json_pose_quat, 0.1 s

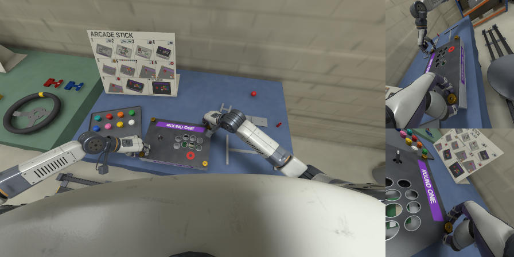R 465 -107 75, 1 -1 -100, 86 51 0, 28, tips 15 25 124, 24 68 125, 6 68 125, -10 41 65, -22 40 59. L 336 235 76, 0 0 -100, -28 96 0, 27, tips 16 -26 125, 23 -68 126, 7 -68 126, -10 -41 66, -21 -39 60. Base. Head -3 62. Camera 113 -2 728, 47 -2 -88, -5 -100 0
{"right": {"position": [0.465, -0.107, 0.075], "rotation": [0.004, 0.495, 0.869, -0.002], "gripper": 0.028, "thumb": [0.015, 0.025, 0.124], "index": [0.024, 0.068, 0.125], "middle": [0.006, 0.068, 0.125], "ring": [-0.010, 0.041, 0.065], "little": [-0.022, 0.040, 0.059]}, "left": {"position": [0.336, 0.235, 0.076], "rotation": [0.002, -0.143, 0.990, -0.001], "gripper": 0.027, "thumb": [0.016, -0.026, 0.125], "index": [0.023, -0.068, 0.126], "middle": [0.007, -0.068, 0.126], "ring": [-0.010, -0.041, 0.066], "little": [-0.021, -0.039, 0.060]}, "base": [0.000, 0.000, 0.000], "head": [-0.050, 1.081]}

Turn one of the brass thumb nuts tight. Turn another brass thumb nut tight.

{"right": {"position": [0.466, -0.110, 0.075], "rotation": [-0.001, 0.316, 0.949, 0.001], "gripper": 0.027, "index": [0.024, 0.067, 0.125], "middle": [0.006, 0.067, 0.125], "ring": [-0.010, 0.040, 0.065], "little": [-0.021, 0.039, 0.060]}, "left": {"rotation": [0.001, -0.143, 0.990, -0.001], "thumb": [0.015, -0.026, 0.125], "index": [0.024, -0.068, 0.126]}}
